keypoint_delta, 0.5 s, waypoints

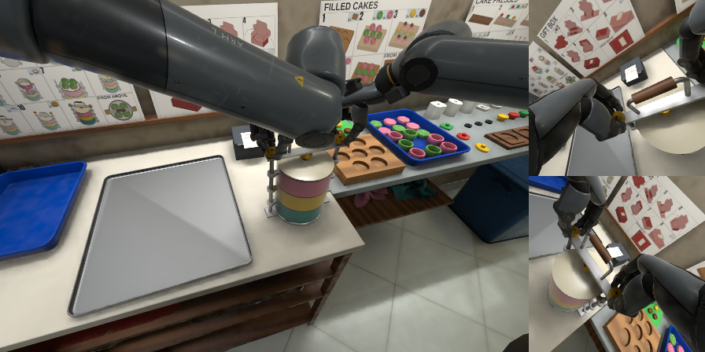R 174 289 437, 0 100 0, -68 0 73, 18, tips 16 29 123, 25 63 124, 6 65 124, -13 40 60. L 19 289 389, -1 100 -1, 52 0 -85, 18, tips 17 -30 123, 25 -63 125, 6 -65 124, -13 -40 60. Base. Head -7 43. Camera 512, 0 69 73, 100 0 0

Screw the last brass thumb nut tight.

R499500502471501504530501495t502515496i500495499m500492498r500501497 L500499497474501513527500494t501490497i500506498m500506498r500499497 B500500500
